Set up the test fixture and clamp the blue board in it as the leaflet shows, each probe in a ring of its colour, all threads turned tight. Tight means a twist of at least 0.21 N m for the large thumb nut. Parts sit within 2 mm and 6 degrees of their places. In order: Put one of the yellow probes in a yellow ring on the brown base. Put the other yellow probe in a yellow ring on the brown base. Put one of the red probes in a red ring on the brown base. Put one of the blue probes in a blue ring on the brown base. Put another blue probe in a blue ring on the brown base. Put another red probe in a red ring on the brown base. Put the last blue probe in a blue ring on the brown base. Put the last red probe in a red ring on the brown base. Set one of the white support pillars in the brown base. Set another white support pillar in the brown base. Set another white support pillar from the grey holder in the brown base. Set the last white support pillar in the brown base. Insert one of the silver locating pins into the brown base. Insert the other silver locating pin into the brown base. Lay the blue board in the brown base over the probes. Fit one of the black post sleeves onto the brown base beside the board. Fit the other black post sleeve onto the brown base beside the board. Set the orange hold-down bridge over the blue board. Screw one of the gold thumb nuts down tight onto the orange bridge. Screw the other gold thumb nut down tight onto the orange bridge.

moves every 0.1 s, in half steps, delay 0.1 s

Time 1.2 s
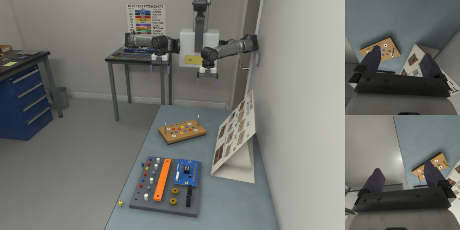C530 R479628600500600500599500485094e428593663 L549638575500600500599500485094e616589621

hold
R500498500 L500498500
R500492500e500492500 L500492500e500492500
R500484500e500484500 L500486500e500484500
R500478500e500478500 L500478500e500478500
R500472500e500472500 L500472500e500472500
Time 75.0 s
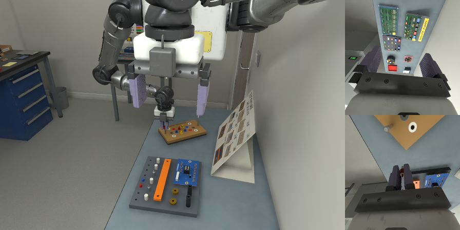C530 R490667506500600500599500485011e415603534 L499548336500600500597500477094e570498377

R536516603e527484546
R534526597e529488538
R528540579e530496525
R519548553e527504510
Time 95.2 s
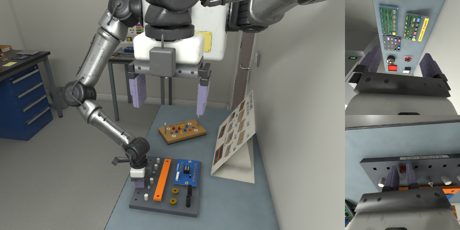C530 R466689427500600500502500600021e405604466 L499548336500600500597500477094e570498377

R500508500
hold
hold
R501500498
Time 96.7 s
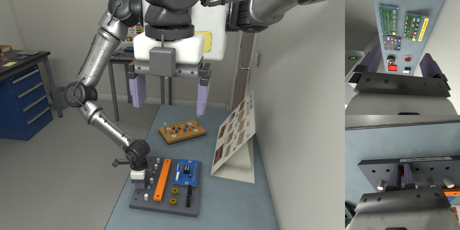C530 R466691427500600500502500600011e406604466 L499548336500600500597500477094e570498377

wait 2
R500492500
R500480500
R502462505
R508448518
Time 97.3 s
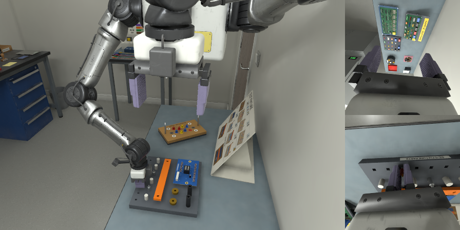C530 R466689427500600500502500600010e405604466 L499548336500600500597500477094e570498377

R523448542e483490511
R538462570
R551480591
R556494600
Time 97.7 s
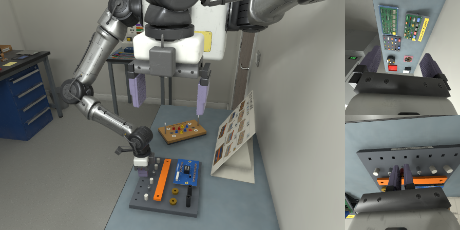C530 R470679435500600500502500600010e402602469 L499548336500600500597500477094e570498377

R555498597
R555500597
R557500598
R557500598
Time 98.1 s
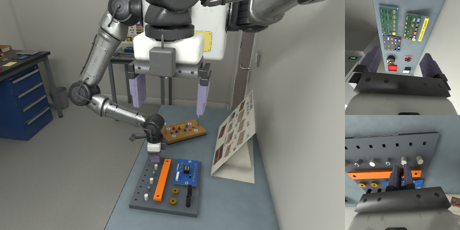C530 R481678456500600500503500600010e407608479 L499548336500600500597500477094e570498376

R555500597
R554500599e537522545
R554500599e540520544
R553500596e543520548
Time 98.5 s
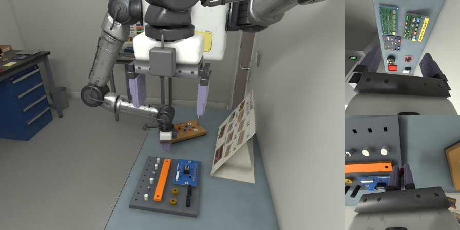C530 R493678477500600500503500600010e414613489 L499548336500600500597500477094e570498376

R555500597e545518551
R555500597
R555500597
R555500597501500498500
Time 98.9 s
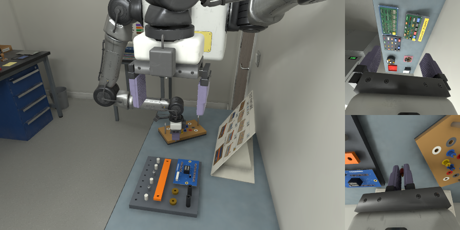C530 R504678498500600500502500600010e424617500 L499548336500600500597500477094e570498377

R555500597
R555498597e555504550
R550500593e555502545
R543502577e547498539
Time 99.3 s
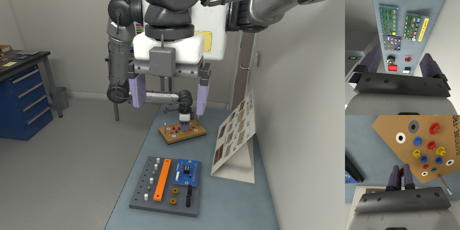C530 R516678519500600500503500600010e435618511 L499548336500600500597500477094e570498377

R532508560
R522516539
R510520519
R503518506
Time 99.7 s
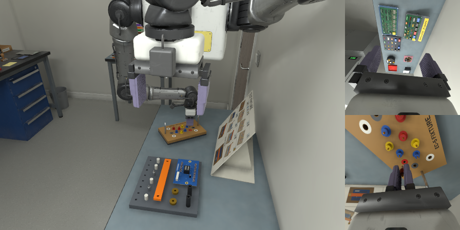C530 R523680532500600500503500600010e444618518 L499548336500600500597500477094e570498377

R501514503
hold
R500502500
hold
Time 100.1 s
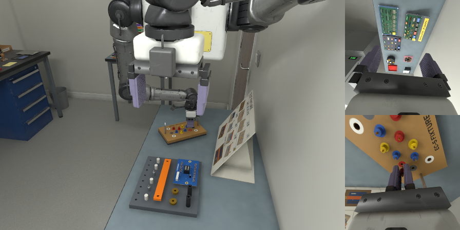C530 R523683533500600500502500600010e445618519 L499548336500600500597500477094e570498376

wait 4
R501502498
R501506498
R503510499
R503510499
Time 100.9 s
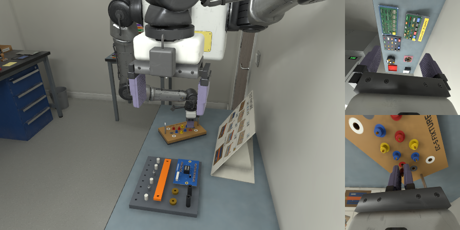C530 R523684533500600500502500600010e445618518 L499548336500600500597500477094e570498377

R500510500
R500510500
R500510500
R501510498
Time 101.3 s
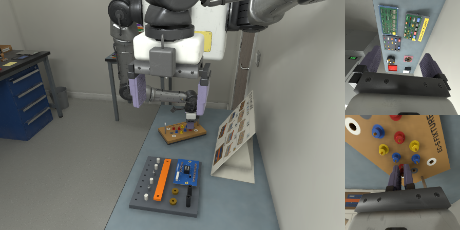C530 R524686533500600500502500600010e446618518 L499548336500600500597500477094e570498377

R500510500
R500510500
R500510500
R500510500
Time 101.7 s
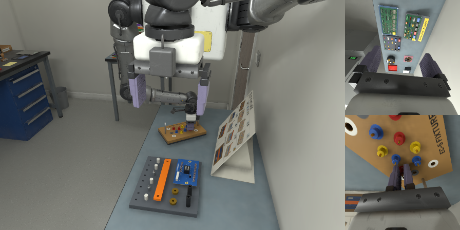C530 R524688533500600500503500600010e447618518 L499548336500600500597500477094e570498377

R500508500
hold
hold
R500500500
hold
hold
hold
R500500500500500500513
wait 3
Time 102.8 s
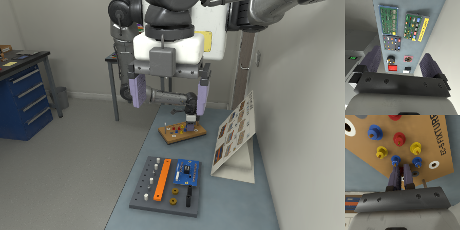C530 R524689533500600500503500600010e447618518 L499548336500600500597500477094e570498377

hold
hold
R500496500
R500486500
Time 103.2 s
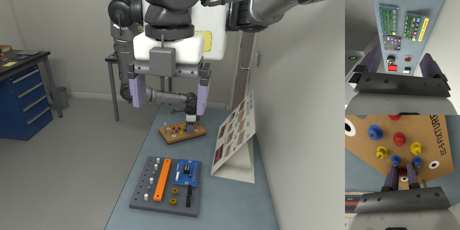C530 R524689533500600500503500600023e447618518 L499548336500600500597500477094e570498377

R497470496
R491454486
R480450469
R463464442
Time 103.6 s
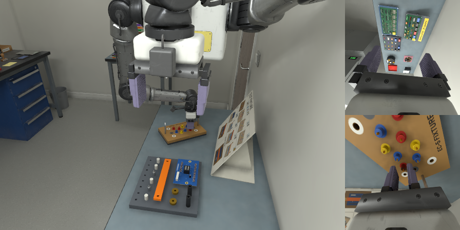C530 R523684532501600500503500600023e444618518 L499548336500600500597500477094e570498377

R449480421e444502457
R443492411e442500447
R444498409
R443500411499500502500
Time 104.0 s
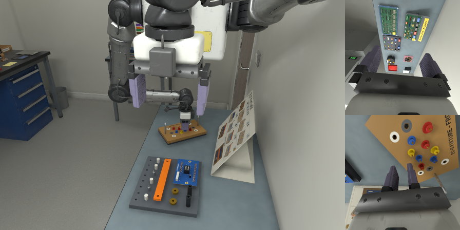C530 R515677519501600500503500600023e433618510 L499548336500600500597500477094e570498377

R443500411
R443500411
R444500409
R444500409e449482446
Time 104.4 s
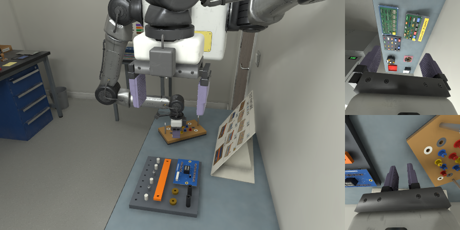C530 R504677500500600500502500600023e422616501 L499548336500600500597500477094e570498377

R445500412e452480445
R443502411
R445502416
R453502427
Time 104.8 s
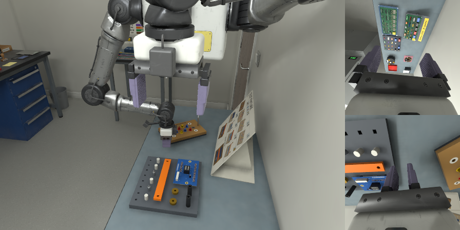C530 R490677479500600500502500600023e412611490 L499548336500600500597500477094e570498376

R465508443
R479518464
R490524481
R497522494
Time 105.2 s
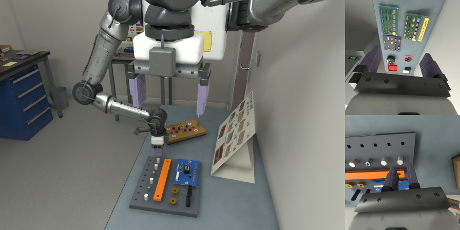C530 R482679466500600500502500600023e407608484 L499548336500600500597500477094e570498376

R498514499
R499508502
hold
hold
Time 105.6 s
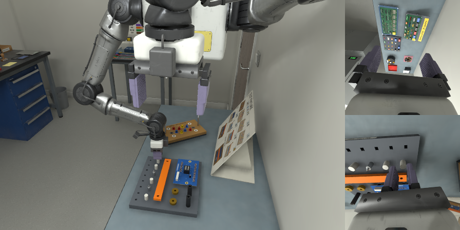C530 R482682465500600500502500600023e407609484 L499548336500600500597500477094e570498376

hold
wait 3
R500508500
R500516500
R502522501
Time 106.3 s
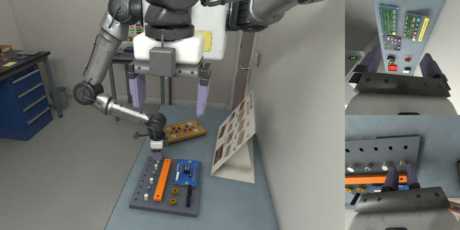C530 R482684465500600500502500600023e408609484 L499548336500600500597500477094e570498376

R499524502
R500522500
R500518500
R501512498
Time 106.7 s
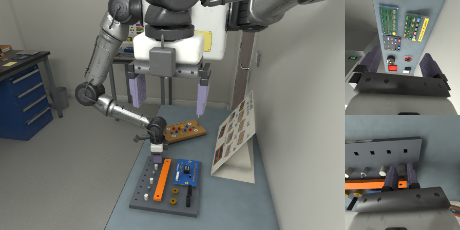C530 R482688466500600500503500600023e409610484 L499548336500600500597500477094e570498376

R500506500
hold
R500502500
hold
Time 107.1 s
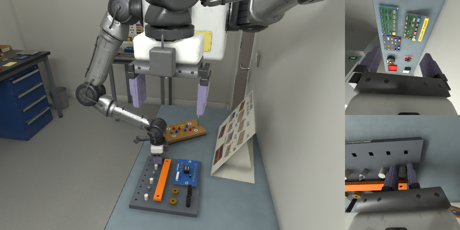C530 R482689465500600500502500600023e410610484 L499548336500600500597500477094e570498376

hold
hold
R500500500500500500485
hold
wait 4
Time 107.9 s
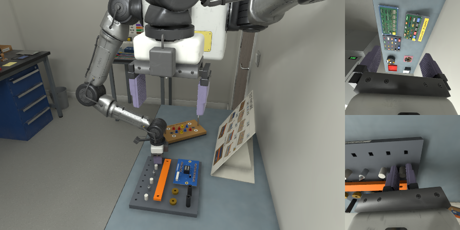C530 R482690465500600500502500600015e410610484 L499548336500600500597500477094e570498376

hold
hold
R500494500
R500480500
R502464505
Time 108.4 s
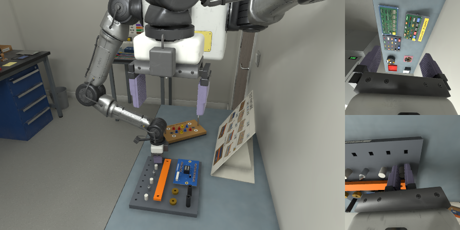C530 R482689465500600500502500600013e410610484 L499548336500600500597500477094e570498376

R506450514
R513450539
R522460569e501504528
R532478589
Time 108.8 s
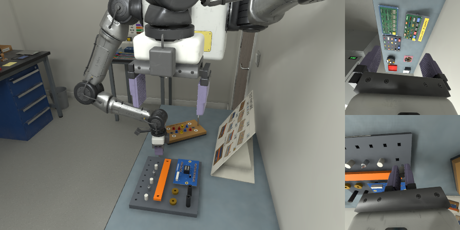C530 R483680469500600500503500600013e407609487 L499548336500600500597500477094e570498376

R535490596
R536498598
R536500598
R536500598
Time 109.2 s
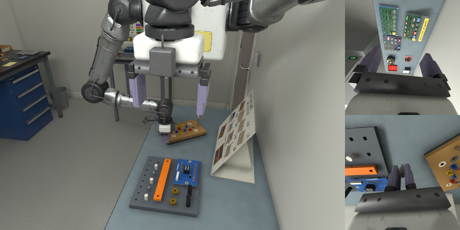C530 R491677491500600500503500600013e411611496 L499548336500600500597500477094e570498377

R536500598e531508548
R533502592
R527504578
R521508559
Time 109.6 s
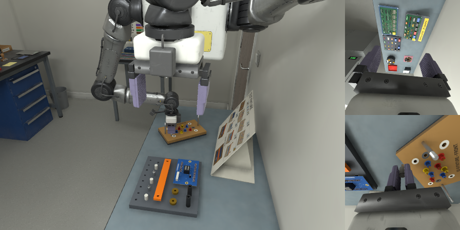C530 R498677511500600500503500600013e417613507 L499548336500600500597500477094e570498376

R514518537
R507522517
R501518507
R501512503
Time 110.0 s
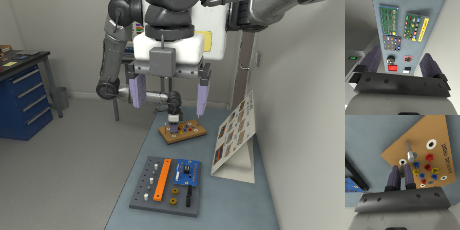C530 R500681518500600500502500600013e421614512 L499548336500600500597500477094e570498376

hold
R501502498
R498502499
hold
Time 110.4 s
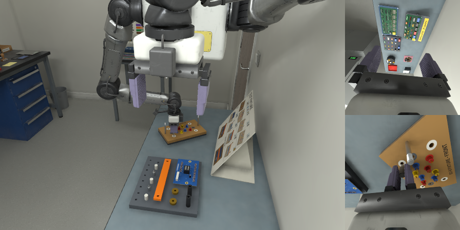C530 R500682518500600500502500600013e422614512 L499548336500600500597500477094e570498376

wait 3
R500502500
R501506498
R503510499
R503510499
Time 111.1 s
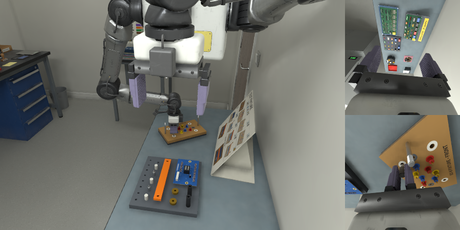C530 R500683518500600500502500600013e422614512 L499548336500600500597500477094e570498376

R500510500
R498512499
R498512499
R500510500
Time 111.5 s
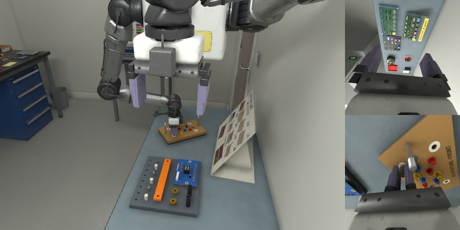C530 R500685518500600500502500600013e423614512 L499548336500600500597500477094e570498376

R500510500
R500512500
R500510500
hold
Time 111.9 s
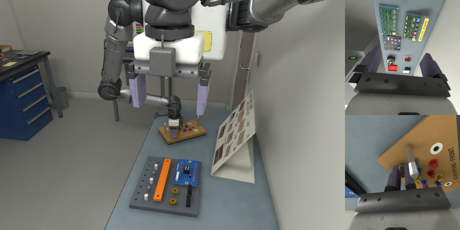C530 R500688518500600500502500600013e424615512 L499548336500600500597500477094e570498376

hold
R500500500
hold
hold
hold
R500500500500500500510
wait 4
